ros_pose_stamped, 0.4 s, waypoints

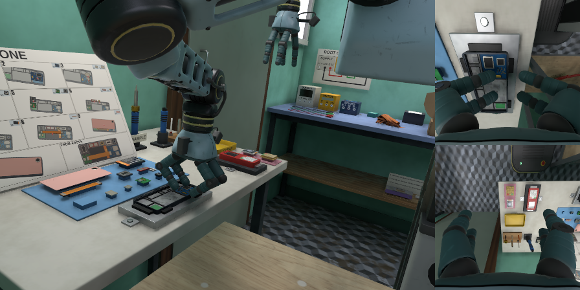R 355 -270 1122, 0 0 -100, 0 100 0, 112, tips 19 -66 131, 19 66 131, -19 66 131, -19 -66 131. L 337 160 843, 0 7 -100, -100 0 0, 30, tips 19 23 109, 19 -23 109, -19 -22 109, -19 23 109. Base. Camera -9 659 1119, 49 -83 -26, -84 -53 11
right_pose: {position: {x: 0.3548, y: -0.2702, z: 1.1224}, orientation: {x: 0.000, y: -1.000, z: -0.001, w: 0.001}}
right_gripper: {position: 0.1117}
right_thumb: {thumb_x: 0.0186, thumb_y: -0.0658, thumb_z: 0.1312}
right_index: {index_x: 0.0186, index_y: 0.0657, index_z: 0.1312}
right_middle: {middle_x: -0.0186, middle_y: 0.0657, middle_z: 0.1312}
right_ring: {ring_x: -0.0186, ring_y: -0.0657, ring_z: 0.1312}
left_pose: {position: {x: 0.3373, y: 0.1605, z: 0.8429}, orientation: {x: -0.707, y: 0.706, z: 0.023, w: 0.024}}
left_gripper: {position: 0.0296}
left_thumb: {thumb_x: 0.0186, thumb_y: 0.0226, thumb_z: 0.1092}
left_index: {index_x: 0.0186, index_y: -0.0232, index_z: 0.1090}
left_middle: {middle_x: -0.0186, middle_y: -0.0224, middle_z: 0.1089}
left_ring: {ring_x: -0.0186, ring_y: 0.0228, ring_z: 0.1090}
base: {forward: 0.0000, left: 0.0000, turn_left: 0.000}

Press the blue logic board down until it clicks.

right_pose: {position: {x: 0.3551, y: -0.2701, z: 1.1224}, orientation: {x: 0.000, y: -1.000, z: -0.001, w: 0.001}}
left_pose: {position: {x: 0.3373, y: 0.1605, z: 0.8369}, orientation: {x: -0.706, y: 0.707, z: 0.017, w: 0.020}}
left_gripper: {position: 0.0294}
left_thumb: {thumb_x: 0.0186, thumb_y: 0.0224, thumb_z: 0.1093}
left_index: {index_x: 0.0186, index_y: -0.0229, index_z: 0.1089}
left_middle: {middle_x: -0.0186, middle_y: -0.0225, middle_z: 0.1085}
left_ring: {ring_x: -0.0186, ring_y: 0.0229, ring_z: 0.1089}
base: {forward: 0.0006, left: 0.0001, turn_left: -0.001}
